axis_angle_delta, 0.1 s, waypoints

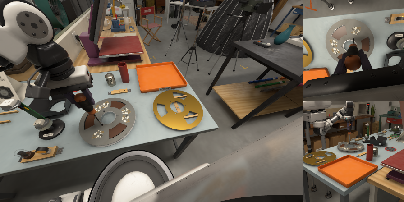R 533 106 184, 1 0 -100, 2 100 0, 31. Base. Camera 242 -28 454, 61 -23 -76, -36 -93 0

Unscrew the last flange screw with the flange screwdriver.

position: 0.1 0.2 -0.1; rotation: -0.01 0.00 1.00 40.1; gripper: 2.2
base: 0.0 0.0 0.0
